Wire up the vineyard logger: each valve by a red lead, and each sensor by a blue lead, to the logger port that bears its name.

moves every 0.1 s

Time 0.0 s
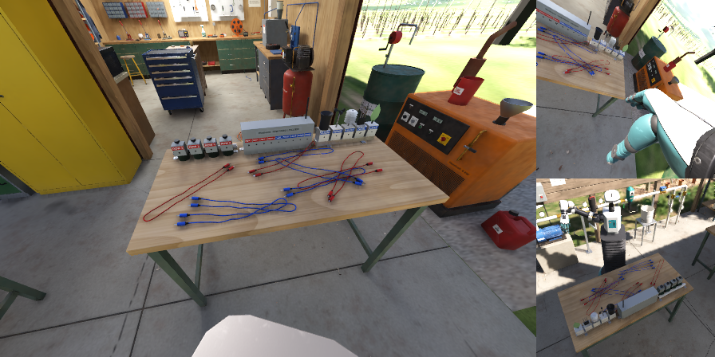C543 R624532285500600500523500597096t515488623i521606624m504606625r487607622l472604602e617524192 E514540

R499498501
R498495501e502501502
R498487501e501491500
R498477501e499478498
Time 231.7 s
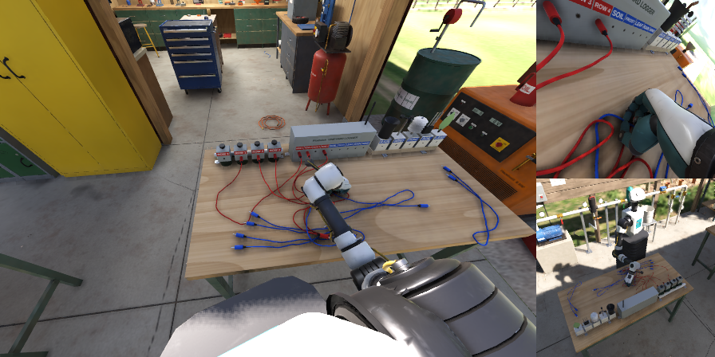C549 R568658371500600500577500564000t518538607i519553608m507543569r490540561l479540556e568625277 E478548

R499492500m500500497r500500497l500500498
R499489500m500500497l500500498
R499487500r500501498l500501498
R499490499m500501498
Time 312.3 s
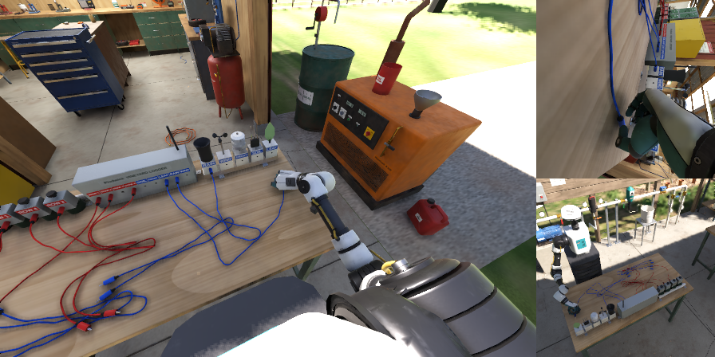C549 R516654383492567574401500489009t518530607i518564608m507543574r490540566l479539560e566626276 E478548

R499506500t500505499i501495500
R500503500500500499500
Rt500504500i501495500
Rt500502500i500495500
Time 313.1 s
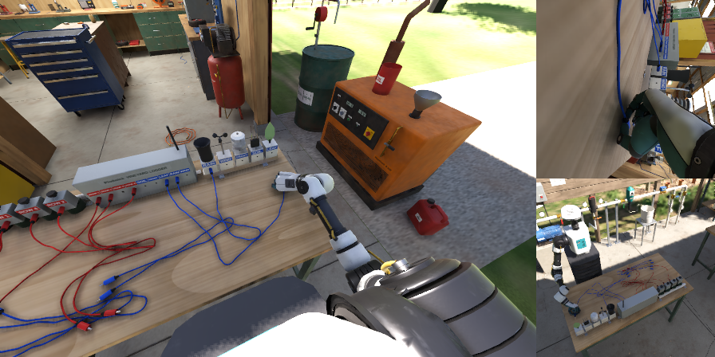C549 R516656384492567574401500489002t518534606i520559607m507543572r490540564l479539558e565626276 E478548

Ri500492495m500500497r500500497l501500497
Rt501510495i500490494m500500497r500500497
Rt501506497i501494497m500500497l501501498
R499498500t500505497i501495497m500500497r500500497l500500498
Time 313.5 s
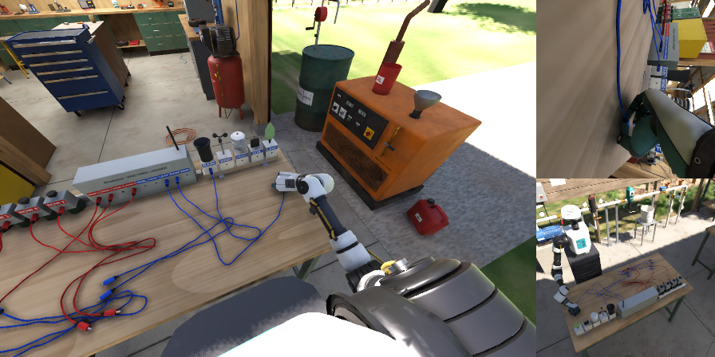C549 R516656383492567574401501489002t518534606i518559607m507543568r491540561l479540555e565626276 E478548

R499496500m500500497l500500498
R499492500m500500497r500501497l500500498
R500487500t500507497i501492497m500500497l500501498
R503479500500499500500
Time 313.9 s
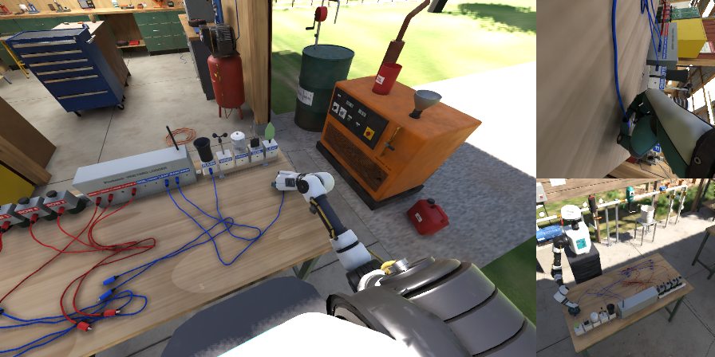C549 R516654384492567574401500489002t518534606i518559607m507543565r491541558l479540552e566626277 E478548

R508473503m500501498r499501499l500501499
R521473509500496500500
R534477515500493500500
R545482518500490500500t501508496i502491495m500501500r500501499l500501499
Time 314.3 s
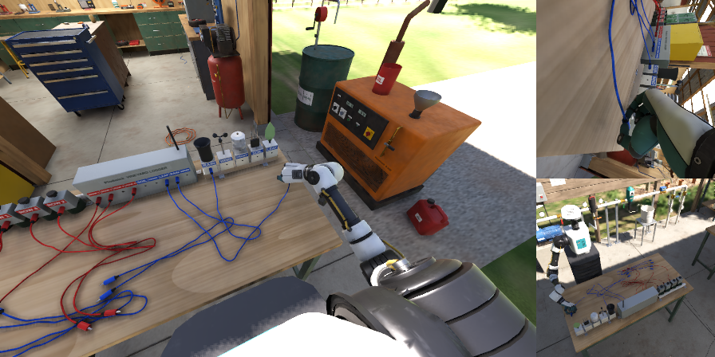C549 R524645387489567574401501484002t517534606i518559608m507544563r490541557l478541552e577619282 E478548

R543484520500488500500t501507497i502492496
R524487522500487500500r500502499
R496490523500486500500
R465496523500489500500t501508496i501492495
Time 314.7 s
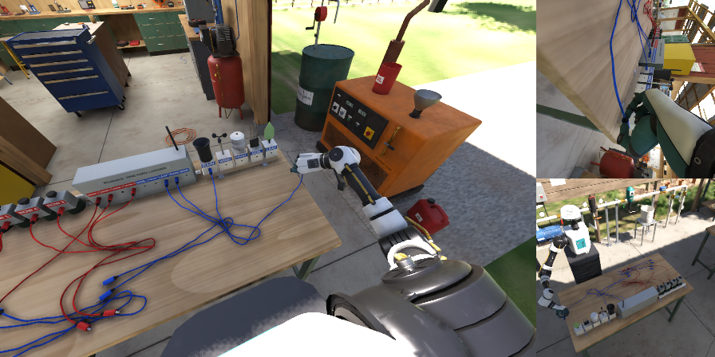C549 R533641395477567571405500469003t518534606i519558608m507545563r490543556l478542551e582609293 E478548

R447500523500493500500
R444504523500497500500t501510495i501490494
R452503524t502512494i502489493
R465502521t502513493i503487492
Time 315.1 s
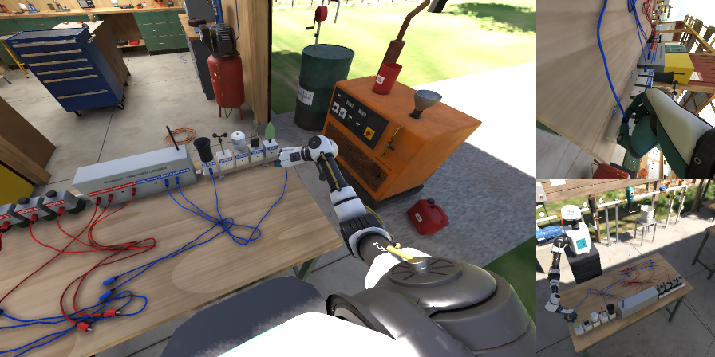C549 R514642404472567569407500462003t518534606i519558608m507545563r490543556l478542551e560612304 E478548

R476500517500500500500t502515492i503486491
R488499509t502517490i503484490
R495498503t501513493i503488493
Rt500508496i502492496m500500499
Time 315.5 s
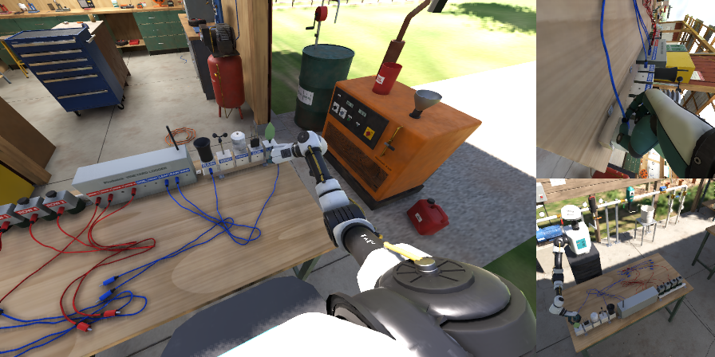C549 R508643409472567569408500462003t519534606i520558608m507545563r490543556l478542551e552610308 E478548

Rt500507496i500493496
hold
Rt501507497
hold
